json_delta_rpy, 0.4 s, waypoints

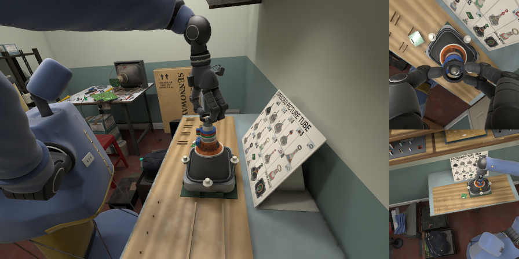R 668 -234 256, 5 -1 -100, 35 -94 3, 41, tips 0 -33 158, 15 30 160, -15 30 160. Base. Camera 546 -787 522, 12 87 -48, 98 -18 -8

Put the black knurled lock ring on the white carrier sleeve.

{"arm": {"position": {"x": 0.4, "y": -0.6, "z": -15.3}, "rotation": {"roll": 0.9, "pitch": 3.2, "yaw": 0.0}, "grip": 0.17, "thumb": {"thumb_x": 0.0, "thumb_y": 4.6, "thumb_z": -1.9}, "index": {"index_x": 0.0, "index_y": -4.1, "index_z": -1.1}, "middle": {"middle_x": 0.0, "middle_y": -4.1, "middle_z": -1.1}}}
